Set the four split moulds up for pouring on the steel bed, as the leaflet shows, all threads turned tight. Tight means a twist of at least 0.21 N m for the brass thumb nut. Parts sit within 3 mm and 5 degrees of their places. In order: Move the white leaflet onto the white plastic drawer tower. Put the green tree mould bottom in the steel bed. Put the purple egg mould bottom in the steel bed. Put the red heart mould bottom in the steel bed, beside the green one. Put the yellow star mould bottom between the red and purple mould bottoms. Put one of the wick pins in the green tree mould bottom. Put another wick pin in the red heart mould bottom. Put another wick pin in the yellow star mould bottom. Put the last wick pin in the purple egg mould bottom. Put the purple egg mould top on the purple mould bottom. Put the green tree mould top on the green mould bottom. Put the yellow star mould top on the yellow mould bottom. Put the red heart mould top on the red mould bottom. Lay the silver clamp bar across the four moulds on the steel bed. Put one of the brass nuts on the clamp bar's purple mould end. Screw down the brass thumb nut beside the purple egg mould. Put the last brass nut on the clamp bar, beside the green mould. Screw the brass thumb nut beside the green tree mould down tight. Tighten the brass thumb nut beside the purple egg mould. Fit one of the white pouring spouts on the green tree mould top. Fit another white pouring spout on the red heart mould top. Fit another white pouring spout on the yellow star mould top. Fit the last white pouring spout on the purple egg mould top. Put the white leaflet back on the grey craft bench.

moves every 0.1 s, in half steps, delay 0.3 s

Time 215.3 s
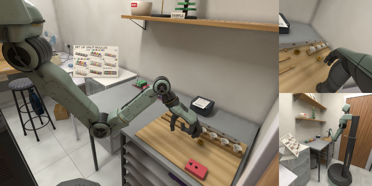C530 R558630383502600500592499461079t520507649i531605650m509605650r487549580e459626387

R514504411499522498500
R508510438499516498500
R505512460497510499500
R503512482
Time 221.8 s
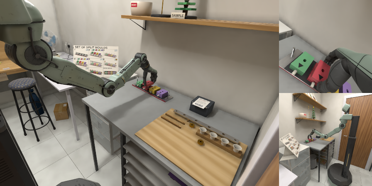C530 R525635535501600500573499569070t520511649i530601650m508601650r487552567e454604446

hold
hold
hold
hold
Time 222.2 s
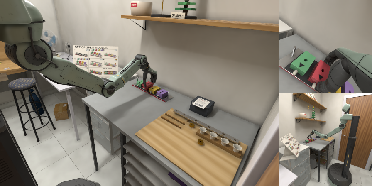C530 R525637535501600501572498569070t520511649i530601650m508601650r487552567e454604446

R500506500
R502512499502502499500
R502514499
R500510500
R500508500
R500508500
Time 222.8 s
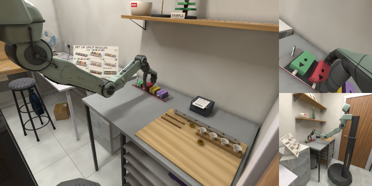C530 R525638535502600501573498568070t520511649i530601650m508601650r487552567e453605446

hold
hold
hold
Rt501516499i500491499m500492499
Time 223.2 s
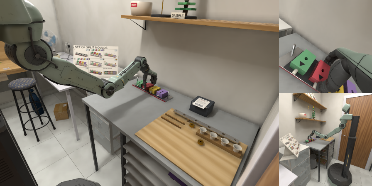C530 R525640535502600502573498568070t520511649i530601650m508601650r487552567e453606445

R500500500t500506500i500497500m500497500
Rt500499500i500501500m500501500
R500498500
Ri500501500m500501500
R500496500t500499500i500501500m500501500
R500484500t500498500i500503500m500503500
R500470500t500497500
R500468500t500498500
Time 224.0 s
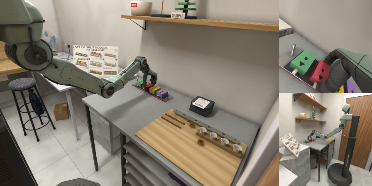C530 R525640535502600502573498568074t519509649i531602650m508602650r487552567e453606445

R499474498t500499500r500498505
R500482500r500496508
R500488500t500501500r500497508
R500494500r500499507
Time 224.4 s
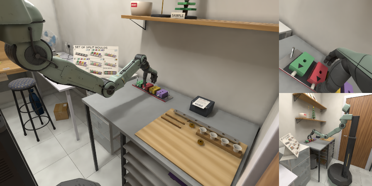C530 R525635535502600502573497568079t519507649i531605650m508605650r487552567e454604446

Rr500500505
hold
hold
R506496483t500503500i500497500m500496500
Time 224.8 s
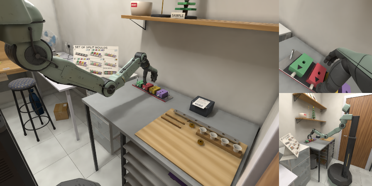C530 R525632535502600502573497568079t519507649i531605650m508605650r487548576e454604447

R514490460t500507500i500494500m500493500
R524492433t500510500i500491500m500490500
R531496413500498500500t500511500i500490500m500489500
R536498398t500511500i500489500m500489500
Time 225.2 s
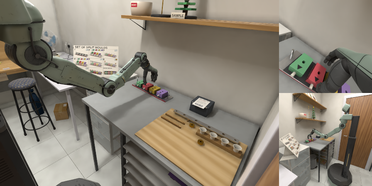C530 R526632534502600502573498568078t519508649i531605650m508605650r487548579e454604446

R542500388t500509500i500489500m500489500
R548500387t500509500i500495500m500495500
R554500388499498503500t500502500i500495500m500496500
R560500392t500503500
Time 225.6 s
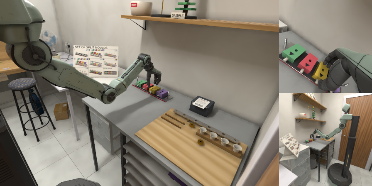C530 R532631516503600502572497569052t520520649i531592650m508591650r487548579e456611436

R567502395m500497499
R575500402t500507499i500496499m500496499r500501498
R578500407499498498500t500501500i500499500m500500499r500500501
R582498409m500501500r500500501
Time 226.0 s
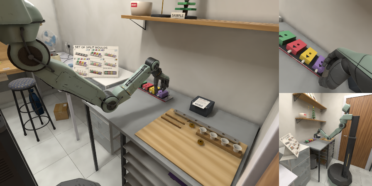C530 R543631492502600503572497570039t520526649i531585650m508584650r487548579e461615423

R582498409i500502500
R578498407500500500500i500501500
R577500405
R575498402
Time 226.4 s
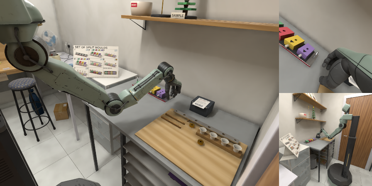C530 R560631471502600502571497570034t520530649i531583650m508583649r487548580e470612413

R570500400
R567500399499498498500
R563500401
R555502411
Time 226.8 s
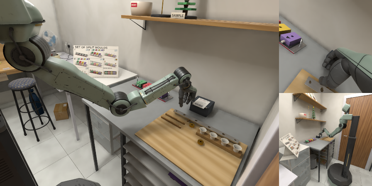C530 R577631450502600502571497571036t520529649i531584650m508583649r487548580e481605404

R547506425
R534508446501500497500
R520510466
R509512483
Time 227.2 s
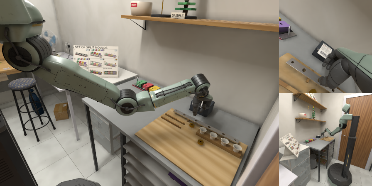C530 R591631428502600502570497571036t520529649i531584650m508583649r487548580e490595393

R504510495
R500506500
hold
hold
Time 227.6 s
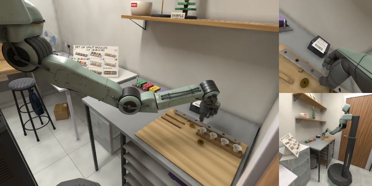C530 R596633420502600503570496572036t520529649i531584650m508583649r487548580e493590389

hold
hold
R500518500
R500536500
R499542498
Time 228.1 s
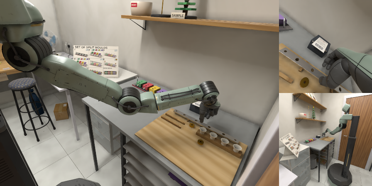C530 R597634420503600502570496571036t520529649i531584650m508583649r487548580e492591389

R500534500
R498524501
R498514501
R500508500
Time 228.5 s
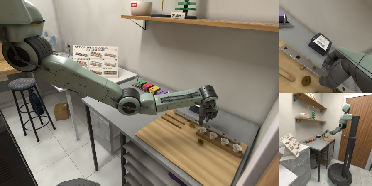C530 R597640420503600502570497572036t520529649i531584650m508583649r487548580e492591389

hold
hold
hold
hold
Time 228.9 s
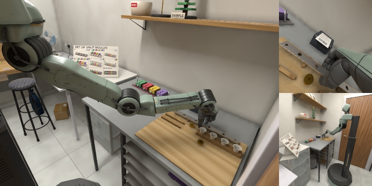C530 R596644420503600502570497572036t520529649i531584650m508583649r487548580e492592389

hold
Rt500504500i500496500m500497501
Rt500506500i500495500m500496501
Ri500495500m500495500
Rt500505500i500495500m500494500
Rt500501500i500495500m500494500
Rt500505499i500497499m500497499
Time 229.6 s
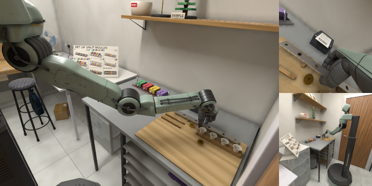C530 R597644420503600502570496571030t520532649i531581650m508581650r487548580e492592389

Rt501516495i499493497m499494496r500500497
Rt503527491i498490496m499490495r500500496
R498488504t503528490i498488496m499488495
R493470508i498487496m500487495r500500496
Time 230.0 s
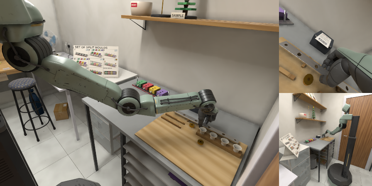C530 R597644420503600502570496571024t520533649i531577650m508577650r487548580e492592389

R484460528
R467462556r500500497
R452470581r500501497
R442480596
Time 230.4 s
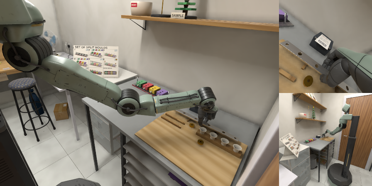C530 R596641421503600502570496571022t520536648i530577650m508577650r487549575e491593389

R436486601499502503500r500501497
R433488601
R430488600t502526491r500501497
R427488597500500500500
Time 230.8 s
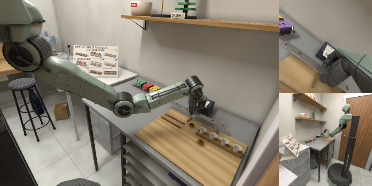C530 R585635439503600502570496571022t520536648i530577650m509577650r487549571e485601397

R424490592
R420490590500502500500r499501499
R420488590
R423488590
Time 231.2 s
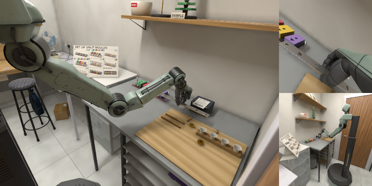C530 R569633461503600502571497570022t520536648i530577650m509577650r487551568e476609407

R427490593501500502500
R432490599
R440490604
R446488607
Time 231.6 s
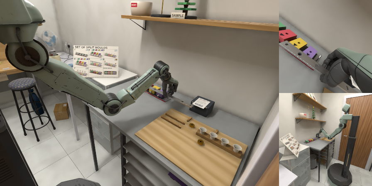C530 R552631481503600502572496570022t520536648i530577650m509577650r486551567e466614417

R452488609501502502500
R457488610
R465492603
R470494589
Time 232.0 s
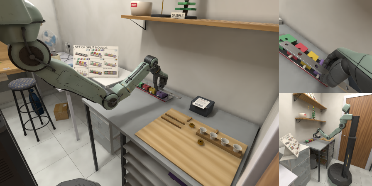C530 R539629504502600502572497569022t520536648i530577650m509577650r486551567e461613428

R478498566
R485502543
R492506526
R497508511
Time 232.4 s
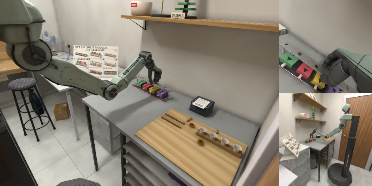C530 R532628525502600502572498569022t520536648i530577650m509577650r486551567e458606441

hold
R499502498
hold
R500500500499502498500
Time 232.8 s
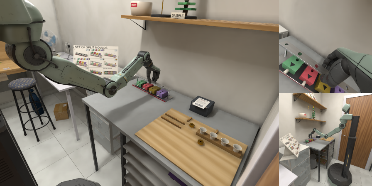C530 R530629530502600502572497569022t520536648i530577650m509577650r486551567e457603444

R502498499
R500498500500500500500
hold
hold
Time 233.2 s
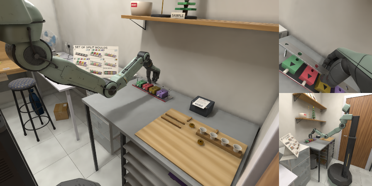C530 R530630530503600502573497568022t520536648i530577650m509577650r486551567e457604444

hold
hold
R499502498
R498508497
R498510497
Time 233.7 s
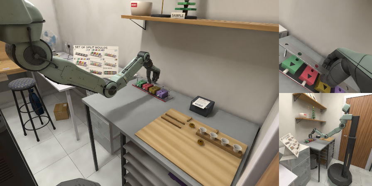C530 R530630530502600502573497568022t520536648i530577650m509577650r486551567e457604444

R499508498502500499500
R500506500
R500506500
hold
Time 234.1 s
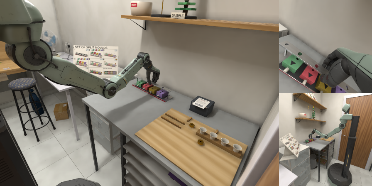C530 R530631529503600502573497568022t520536648i530577650m509577650r486551567e456605444

hold
hold
hold
R500506500
